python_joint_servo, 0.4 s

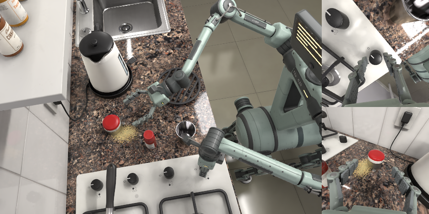R joints 120 19 -121 82 -130 37 84, 815 -5 73, 90 22 -38, 24 -97 0, 99. L joints 135 41 -124 86 -58 91 6, 568 248 42, 0 0 -100, -50 -87 0, 50. Torso joints 232. Camera 700 476 940, -1 -49 -87, -99 15 -7
right.servo_j([2.086, 0.325, -2.107, 1.435, -2.278, 0.646, 1.467])
right.gripper.move(0.099)
left.servo_j([2.363, 0.708, -2.173, 1.501, -1.004, 1.593, 0.098])
left.gripper.move(0.050)
torso.move(0.232)

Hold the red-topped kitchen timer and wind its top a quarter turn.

left.servo_j([2.357, 0.712, -2.174, 1.507, -1.009, 1.585, 0.100])
left.gripper.move(0.010)
